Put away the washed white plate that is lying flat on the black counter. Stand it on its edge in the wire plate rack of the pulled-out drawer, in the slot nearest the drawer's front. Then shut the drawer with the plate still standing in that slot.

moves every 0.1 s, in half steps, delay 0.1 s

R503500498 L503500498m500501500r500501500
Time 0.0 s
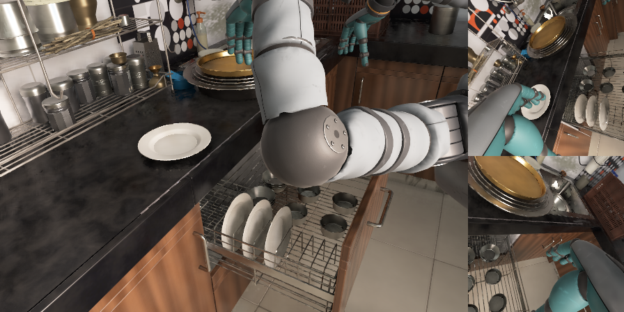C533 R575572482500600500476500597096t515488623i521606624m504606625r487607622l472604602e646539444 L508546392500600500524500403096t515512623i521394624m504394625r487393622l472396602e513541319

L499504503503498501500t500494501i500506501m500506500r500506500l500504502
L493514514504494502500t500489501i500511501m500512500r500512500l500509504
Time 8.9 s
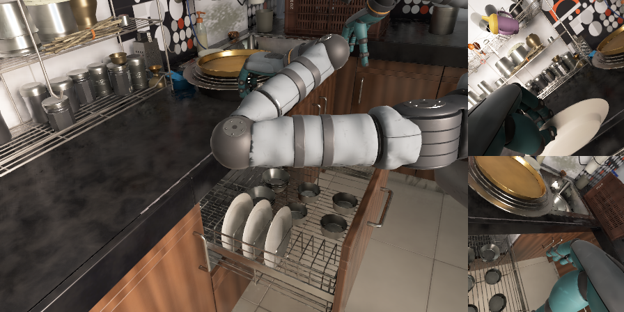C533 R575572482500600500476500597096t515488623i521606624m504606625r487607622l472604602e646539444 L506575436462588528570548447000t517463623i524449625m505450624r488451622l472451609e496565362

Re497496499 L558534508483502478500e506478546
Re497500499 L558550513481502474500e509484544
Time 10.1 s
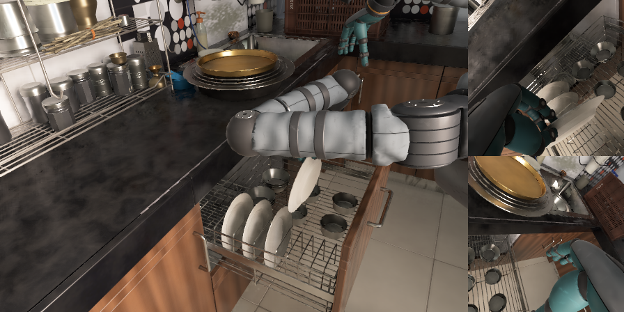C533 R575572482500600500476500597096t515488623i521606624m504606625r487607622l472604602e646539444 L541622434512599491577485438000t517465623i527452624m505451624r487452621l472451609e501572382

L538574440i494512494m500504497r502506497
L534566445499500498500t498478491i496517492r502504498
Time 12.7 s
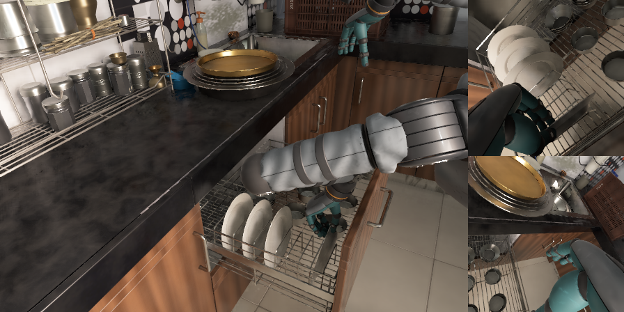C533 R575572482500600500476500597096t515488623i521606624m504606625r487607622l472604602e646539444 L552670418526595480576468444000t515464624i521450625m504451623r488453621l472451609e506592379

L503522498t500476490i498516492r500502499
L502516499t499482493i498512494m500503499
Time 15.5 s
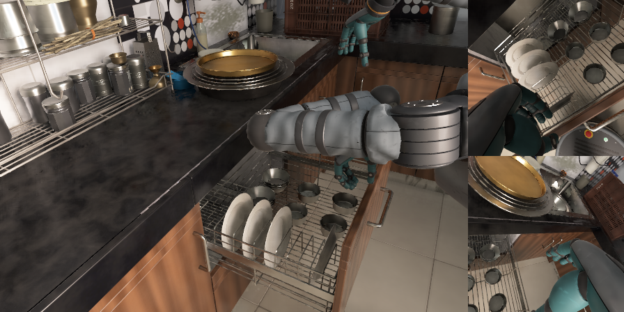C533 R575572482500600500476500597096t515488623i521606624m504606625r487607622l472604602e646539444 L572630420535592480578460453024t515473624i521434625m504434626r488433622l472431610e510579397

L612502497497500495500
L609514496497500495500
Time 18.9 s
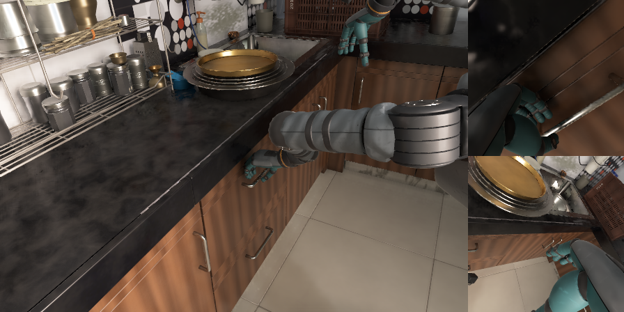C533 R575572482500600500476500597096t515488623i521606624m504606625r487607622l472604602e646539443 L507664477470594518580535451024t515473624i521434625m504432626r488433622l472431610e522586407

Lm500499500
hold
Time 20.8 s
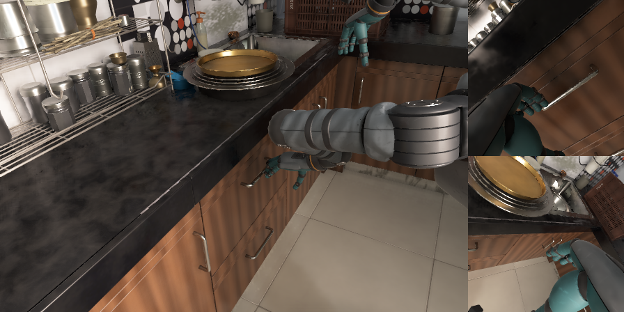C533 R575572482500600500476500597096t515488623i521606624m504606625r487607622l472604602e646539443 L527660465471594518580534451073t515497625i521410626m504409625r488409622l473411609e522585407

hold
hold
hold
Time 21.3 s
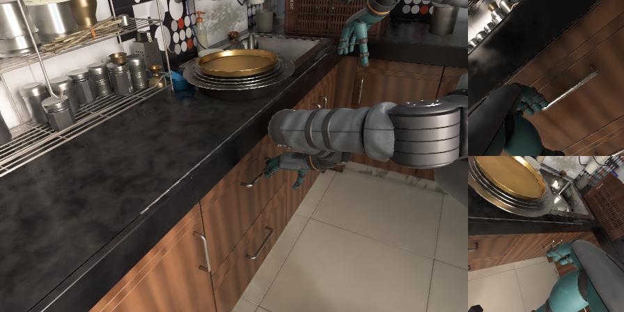C533 R575572482500600500476500597096t515488623i521606624m504606625r487607622l472604602e646539443 L527660465471594518580534451073t515497625i521410626m504409625r488409622l473409608e522585407

hold
hold
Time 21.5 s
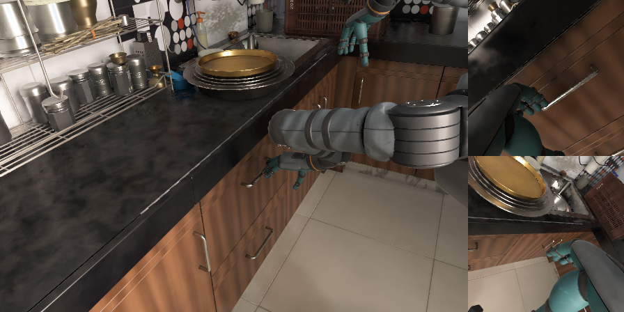C533 R575572482500600500476500597096t515488623i521606624m504606625r487607622l472604602e646539443 L527660465471594518580534451073t515497625i521410626m504409625r488409622l473408608e522585407

hold
hold
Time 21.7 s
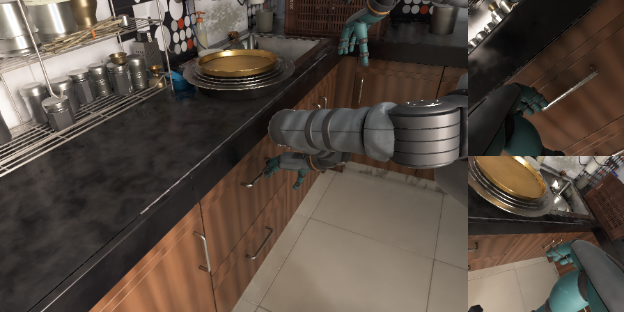C533 R575572482500600500476500597096t515488623i521606624m504606625r487607622l472604602e646539443 L527660465471594518580534451073t515497625i521410626m504409625r488409622l473408608e522585407

done
